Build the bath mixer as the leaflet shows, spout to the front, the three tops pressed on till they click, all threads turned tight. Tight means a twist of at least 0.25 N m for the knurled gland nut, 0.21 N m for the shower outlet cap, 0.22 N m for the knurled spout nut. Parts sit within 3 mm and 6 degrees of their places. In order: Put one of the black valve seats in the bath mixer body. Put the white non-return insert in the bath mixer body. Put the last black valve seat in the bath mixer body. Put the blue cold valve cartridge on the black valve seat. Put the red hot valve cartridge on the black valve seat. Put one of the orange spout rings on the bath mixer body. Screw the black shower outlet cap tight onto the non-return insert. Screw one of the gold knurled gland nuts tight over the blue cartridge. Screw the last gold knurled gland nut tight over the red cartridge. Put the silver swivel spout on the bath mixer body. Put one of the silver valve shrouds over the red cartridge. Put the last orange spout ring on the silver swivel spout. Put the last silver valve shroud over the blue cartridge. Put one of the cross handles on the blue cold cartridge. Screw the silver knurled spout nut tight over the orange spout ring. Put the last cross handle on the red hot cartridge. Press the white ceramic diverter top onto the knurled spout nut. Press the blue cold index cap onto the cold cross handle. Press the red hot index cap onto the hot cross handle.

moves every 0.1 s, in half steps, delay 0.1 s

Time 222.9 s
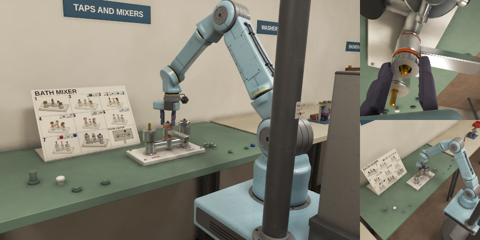C512 R494569537499600501592501462034e542471489

R502500500500502500500
R499500494500532500500
R493500489500576500500
R489500488500604500500
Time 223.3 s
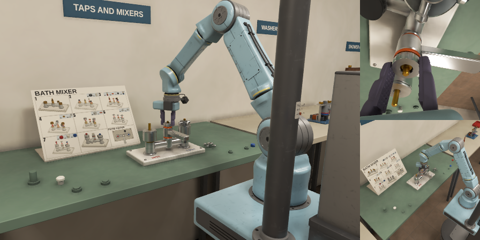C512 R494569536499600501584501447033e540470487

R485500489500612500500
R483500492500614500500
R483500496498614500500
R482500501498614500500
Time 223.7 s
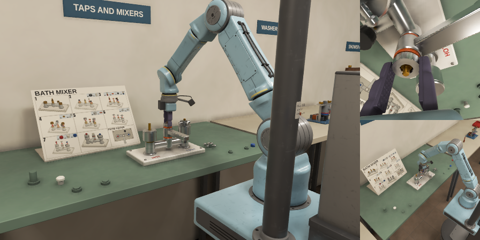C512 R491569534500600501517501401033e533471482

R483500504500614500500
R484500508500614500500
R485500512500618500500
R487500516500620500500
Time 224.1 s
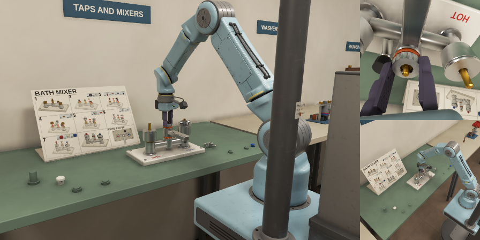C512 R487569535500600501437501423033e525473478

R490500517500620500500e458518482
R495500520500620500500e458520482
R499500519500618500500e461520483
R503500520500622500500e461522485
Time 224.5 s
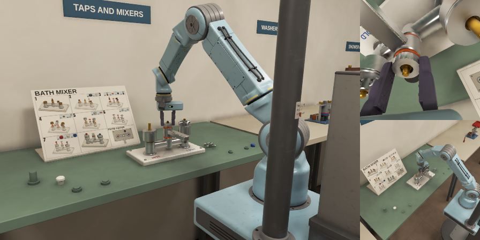C512 R486569538500600501400500501033e517477475

R507500519500620500500e463522485
R512500515500620500500e465522482
R514500513500618500500
R517500510500620500500
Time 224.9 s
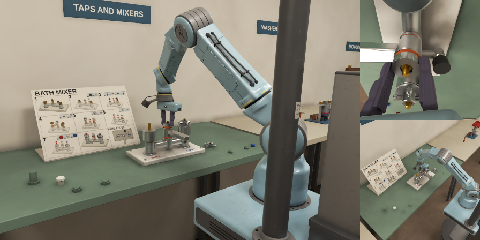C512 R487569541499600501439499579033e509481471

R520500505500620500500
R519500501500618498500
R520500497500620498500
R519500493500618500500
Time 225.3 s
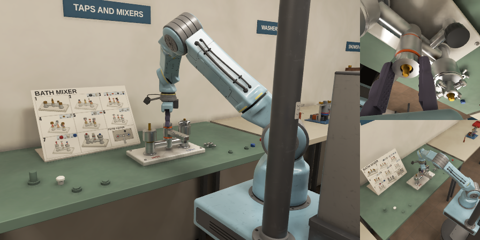C512 R491569542499600501523499597033e501487466

R516500490500620500500
R513500486498620500500e453548471
R511500485498618500500
R506500484500618500500
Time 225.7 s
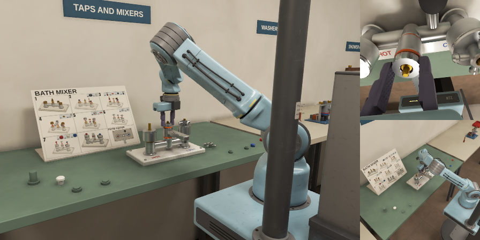C512 R494569540499600501591500542033e492497460

R502500483500618498500
R498500484500604500500
R498500490500560500500
hold
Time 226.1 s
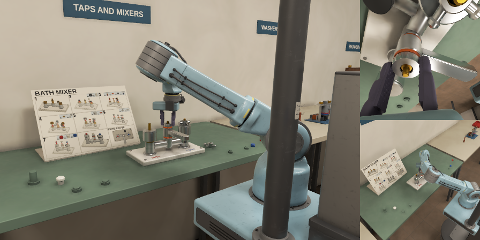C512 R494569536499600501594501465033e484507455

R500500500
hold
R500500500500498500510
R500500500500500500507
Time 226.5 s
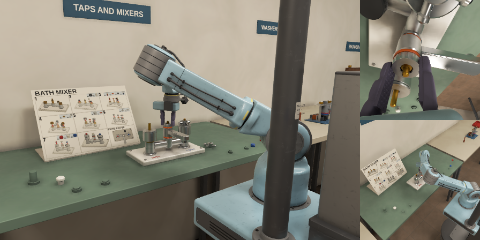C512 R494569536499600501593501462034e484507455

hold
hold
R500500500
R504500499e496508499
R506500500500484500500e498504500
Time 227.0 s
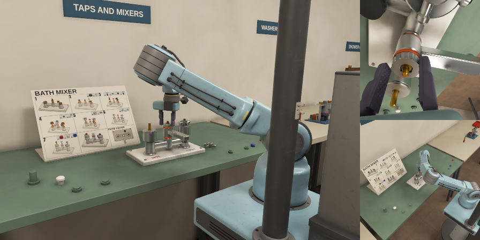C512 R494569536499600501592501462041e484508455

R506500509500440500500
R504500517500400500500
R501498520500384500500
R492498518500380500500
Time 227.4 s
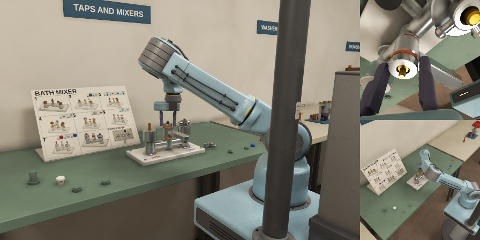C512 R495569539499600501597500524041e490499459

R490498517500380500500
R487500516500382500500
R485500512500382500500
R482500509500382500500
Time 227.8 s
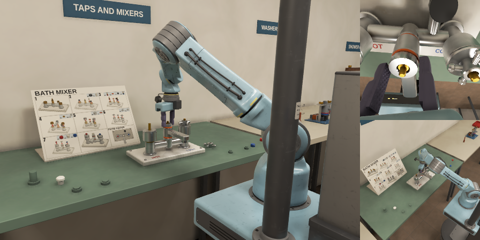C512 R492569542500600500541500591041e499489466

R480500503500382500500
R479498499500382502500
R480498495500382502500e531476517
R482500492500382500500
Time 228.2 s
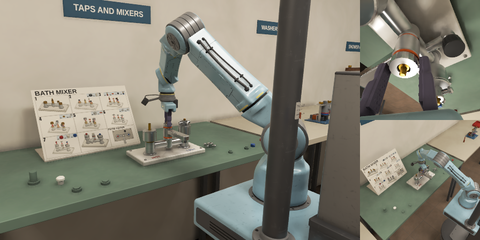C512 R488569542499600501455499589041e508483471

R484502487500382500500
R490500484500380500500
R493498481500382500500
R495500479502382500500
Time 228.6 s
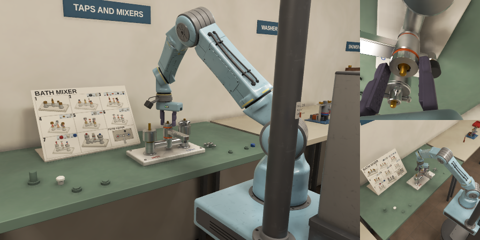C512 R485569539499600501402499521041e515478474

R501500479502380500500
R507500480500380500500
R510500483500382500500
R513500484500382500500
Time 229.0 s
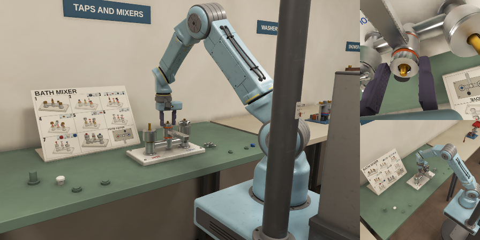C512 R486569535499600501423500437041e524473478

R515498488500384500500
R518500491500386500500e533488514
R519500495500386500500
R518500499500388500500
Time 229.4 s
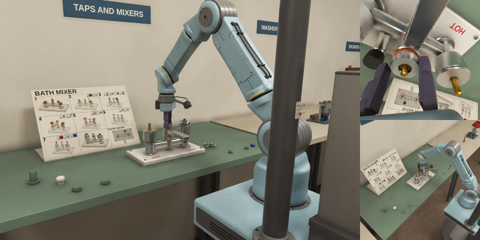C512 R490569533500600501499501400041e532471481

R518500506500390500500
R517500508500392500500
R513500511500392500500
R512500514500394502500
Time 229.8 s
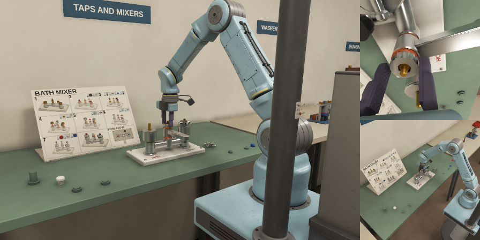C512 R493569535500600501573501432041e539470486

R507500511500422502500
R503500505500464500500
R499500502
hold
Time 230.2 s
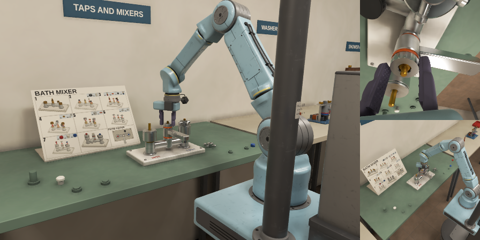C512 R494569536499600501593501462041e542471489

R500500500500502500460
hold
hold
hold
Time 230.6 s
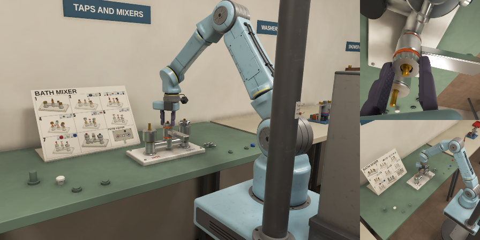C512 R494569536499600501592501462034e542471489

hold
R499500496500528500500
R496500491500572500500
R491500488498602500500
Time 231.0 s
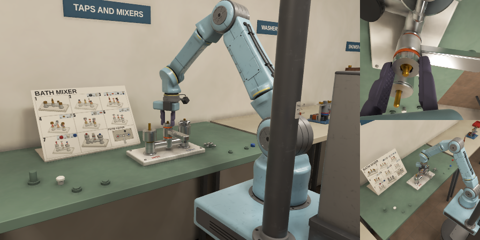C512 R493569536499600501580501440033e540470488

R487500491498612500500e464500470
R484500494500614500500e460502471
R483500496500614498500e463506476
R484500500500612498500e464508480
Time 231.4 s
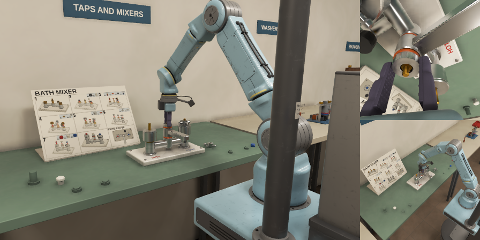C512 R490569534499600501508501400033e532471482

R483500504500614500500e462510481
R484500508500614500500
R486500510500614500500
R489500513498612500500
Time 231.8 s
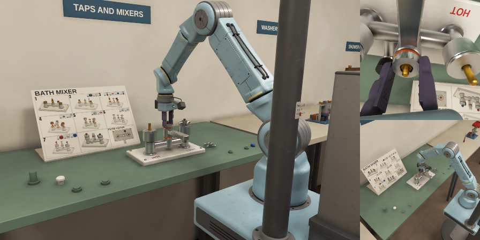C512 R487569535499600501430501429033e525473478

R492500517498612500500
R494500518500614500500
R499500519500616500500
R502500518500614500500
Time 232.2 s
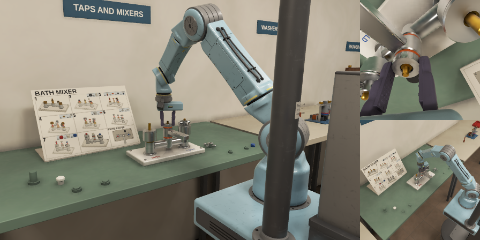C512 R486569538499600501400499506033e517476475

R506500517500614500500e461524483
R510500516500612500500
R514500513500614500500
R515500511500614500500
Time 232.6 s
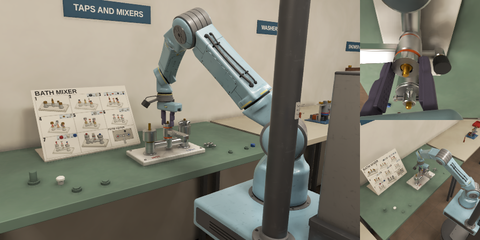C512 R487569541499600501439499579033e509481471

R517500508500612498500
R517500504500612498500
R519500501500614498500
R518500498500614500500e459536475
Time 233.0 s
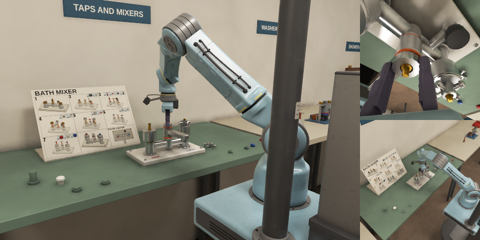C512 R491569542499600501520499598033e502487467

R517500494500614500500e456540474
R514500490500608500500
R512500489498598500500
R507502488498586500500
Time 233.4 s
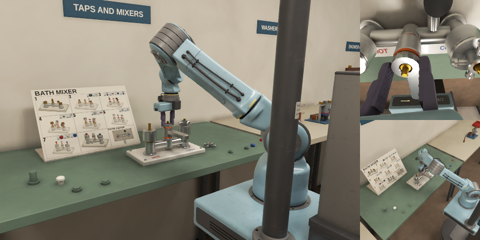C512 R494569540499600501583500556035e494494461

R504502491500574498500
R502502491500564498500
R502502491500558500500
R500502492500550500500
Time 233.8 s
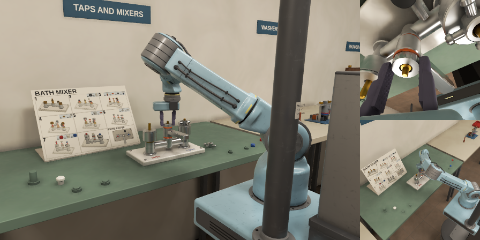C512 R494569538500600501599500510035e488501458

R498502492500542500500
R499502496498528500500
R500502498498512500500
R500502500500502500500
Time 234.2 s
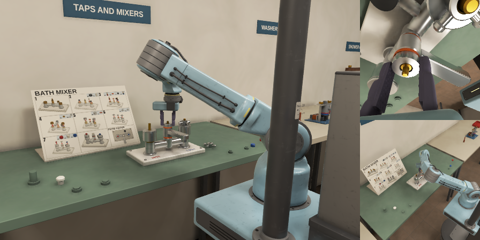C512 R494569537500600500599501489034e486504457

hold
hold
R500502500500498500510
R500502500500498500509
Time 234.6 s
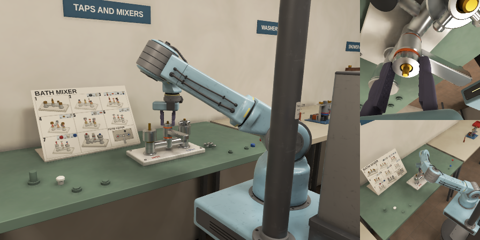C512 R494569537499600501599501488034e486504457

hold
hold
R502490500
R504474499
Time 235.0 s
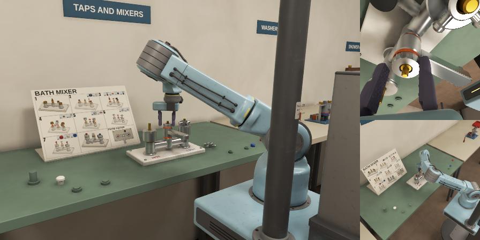C512 R494568537500600501599501489043e487503457

R517458510500488500500
R535446532500464500497
R555448554500442500500
R566460564500428500500
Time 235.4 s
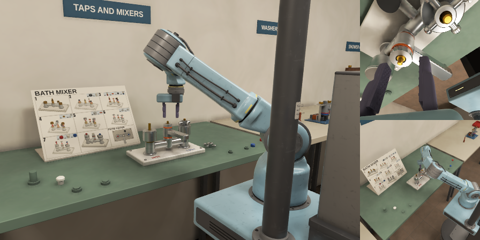C512 R501558543500600501599500513040e495493463

R571474569500420500500
R574490572500416500500
R574510570500412500500
R569530567500412500500
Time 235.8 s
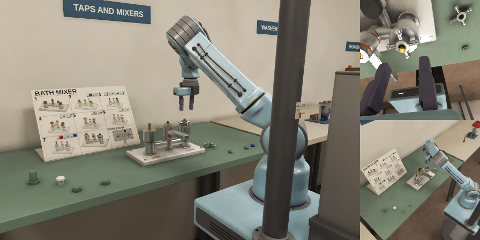C512 R518556558500600501572500569040e510485479

R560550559500412500500
R550570549500414500500
R536586536500416502500
R525596525500420502500
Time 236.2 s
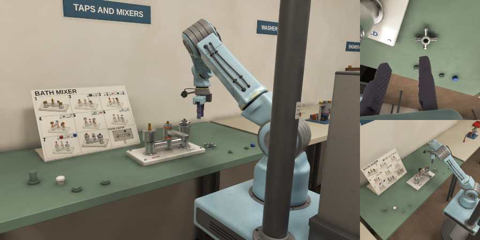C512 R529570569500600500515500599040e520487495

R516588513502434500500
R505572505502450500500
R502546500500470500500
R500520500500488500500
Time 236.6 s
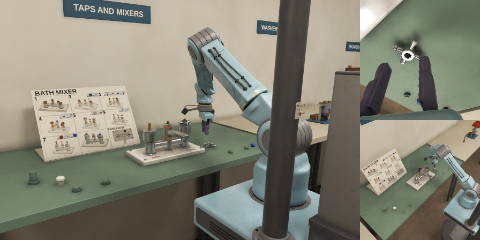C512 R531586571500600501476499597040e523492502

hold
hold
hold
R517514494500500500500
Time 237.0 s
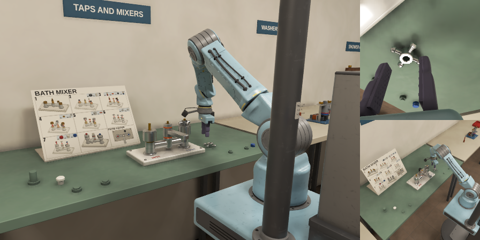C512 R531587571500600501475499597040e523492502

R530530488e502506508
R531544490
R519552493
R509546496
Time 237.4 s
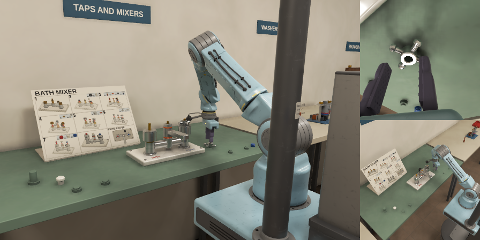C512 R536595569500600501475499597040e523495505

R503532495
R500516498
hold
hold
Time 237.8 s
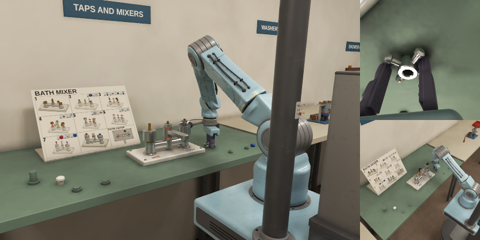C512 R537600569500600501475499597040e523497507

R500500500500498500460
hold
R500500500500500500500
hold
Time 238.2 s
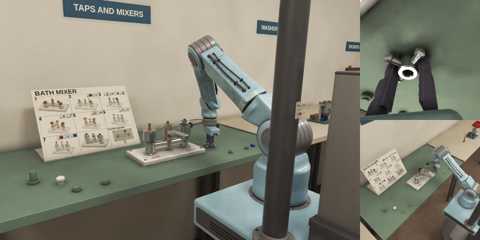C512 R537600569500600501475499597026e523497507

hold
hold
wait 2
R500470500500496500500
R498438499500490500500
